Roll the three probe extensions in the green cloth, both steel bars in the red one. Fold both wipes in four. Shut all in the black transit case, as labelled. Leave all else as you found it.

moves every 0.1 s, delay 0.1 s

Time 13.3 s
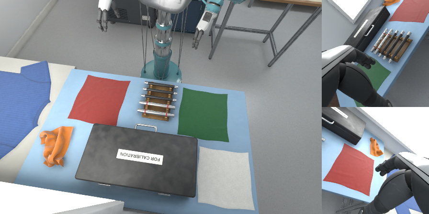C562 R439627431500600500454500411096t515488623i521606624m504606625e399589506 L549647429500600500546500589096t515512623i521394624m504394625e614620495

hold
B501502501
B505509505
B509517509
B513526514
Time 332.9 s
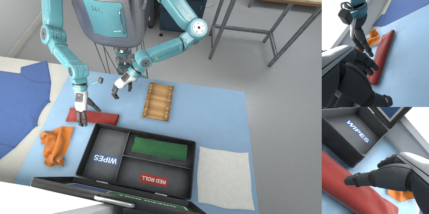C562 R409689340500600500485500401091t537506626i522613621m504612625e366642421 L451682366488599492580514559060t515491624i522416626m504416625e540626415

Rt488489497m500497500
Rt493495498i500499501
hold
hold
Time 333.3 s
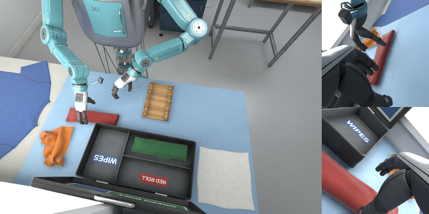C562 R409689340500600500485500401096t516489623i521607624m504606625e366642421 L451682366488599492580514559060t515491624i522416626m504416625e540626415

hold
hold
hold
hold
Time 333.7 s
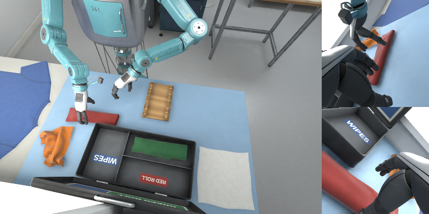C562 R409689340500600500485500401096t515488623i521606624m504606625e366642421 L451682366488599492580514559060t515491624i522416626m504416625e540626415

hold
hold
hold
hold
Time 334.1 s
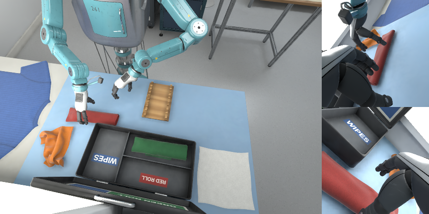C562 R409689340500600500485500401096t515488623i521606624m504606625e366642421 L450682366488599492580514559060t515491624i522416626m504416625e540626415

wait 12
R500502500i500499500
R500504500t500502501i500498501m500498500
R501508501
R501510502t500503501i500497501m500496500
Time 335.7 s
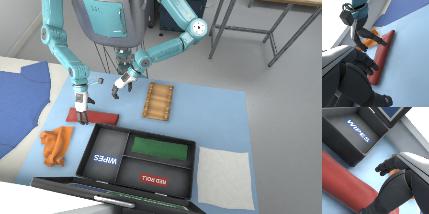C562 R409691340500600500485500401096t515489623i521605625m504605625e366642421 L450682366488599492580514559060t515491624i522416626m504416625e540626415

R500512502499500500500
R500513502t500502500
R500514502t500501500i500499500
R501514501
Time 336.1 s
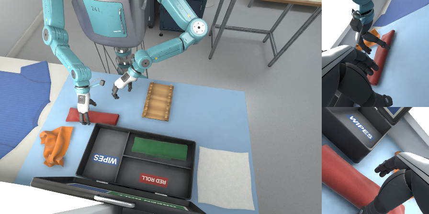C562 R409696341500600499485499401095t515492624i521602625m504602625e367644423 L450682366488599492580514559060t515491624i522416626m504416625e540626415

R501513501
R500511500
R500508500
R500506500
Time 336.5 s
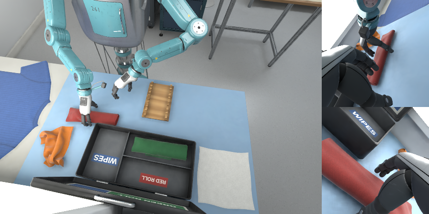C562 R409701341500600499485499401095t515492624i521601625m504602625e369645424 L450682366488599492580514559060t515491624i522416626m504416625e540626415

hold
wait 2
Rt500507500i500494500m500494500
Rt500513500i500488500m500488500
Rt500513500i500488500m500488500
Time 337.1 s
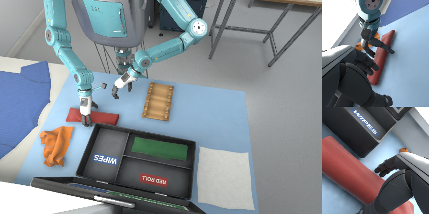C562 R410702341500600499485499401086t515496624i521597626m504598625e369645424 L450682366488599492580514559060t515491624i522416626m504416625e540626415

Rt500512500i500489500m500488500
Rt500513500i500488500m500488500
Rt500513500i500488500m500488500
Rt500511500i500488500m500488500
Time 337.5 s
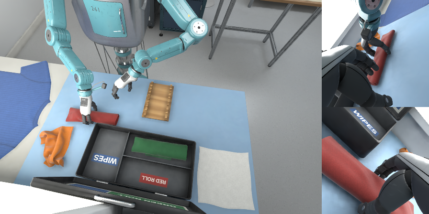C562 R410702341500600499485499401054t515513624i521581626m504582625e369645424 L450682366488599492580514559060t515491624i522416626m504416625e540626415

Rt500510500i500488500m500488500
Rt500506500i500487500m500488500
Rt500507499i500494499m500497499
Rt501523495i500485496m500492497
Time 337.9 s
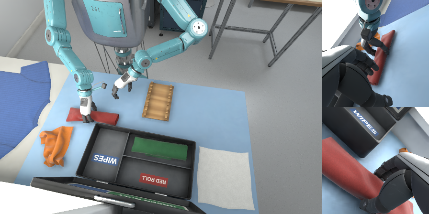C562 R410702341500600499485499401044t515514625i521573627m504573627e369645424 L451682366488599492580514559060t515491624i522416626m504416625e540626415

Rt502537490i499477493m500488496
Rt503539488i499475492m500486495
hold
hold
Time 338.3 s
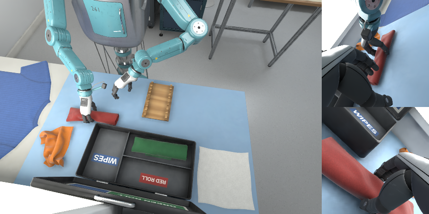C562 R410702341500600499485499401043t515516625i520573626m504573626e369645424 L451682366488599492580514559060t515491624i522416626m504416625e540626415

hold
Ri500474492
Rt503539488m501486496
hold
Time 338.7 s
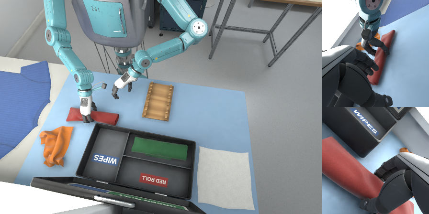C562 R410702341500600499485499401042t515516625i521573626m504573626e369645424 L450682366488599492580514559060t515491624i522416626m504416625e540626415

hold
Rm500485495
R501496500
Ri499475492
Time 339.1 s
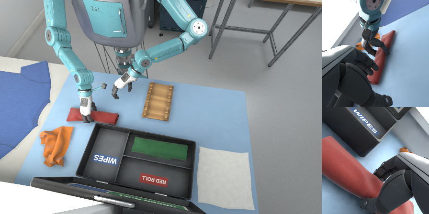C562 R409702341500600499485499401037t515519624i521570625m505572625e369645424 L450682365488599492580514559060t515491624i522416626m504416625e540626415

R501496499t503536488m500486496
R501495499499500500500
hold
hold
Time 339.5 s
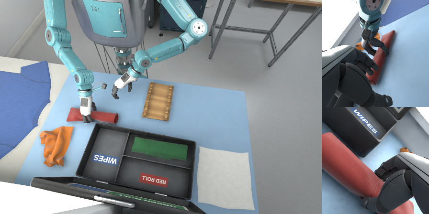C562 R410702341500600498485498401036t515519624i522570625m504571626e369645424 L450682365488599492580514559060t515491624i522416626m504416625e540626415

hold
hold
R501494500
R501492500
R500491501
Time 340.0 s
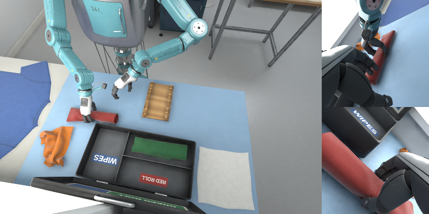C562 R410701341500600498485498401036t515519624i522570625m504571626e369645424 L450682365488599492580514559060t515491624i522416626m504416625e540626415

R500491501
R500487501
R500486500
R500488500
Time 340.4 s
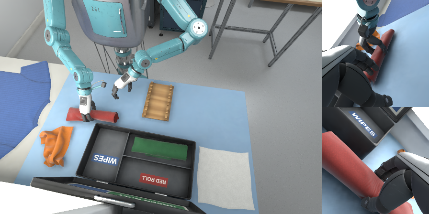C562 R410698341500600498485498401036t515519624i522570625m504571626e368645424 L450682365488599492580514559060t515491624i522416626m504416625e540626415

R500490501
R501489501
R500489501
R500490501
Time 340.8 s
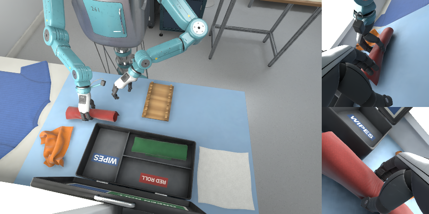C562 R410695341500600498485498401036t515519624i522570625m504571626e367645423 L450682365488599492580514559060t515491624i522416626m504416625e540626415

R500491500
R501491500
R500492501
R500493501
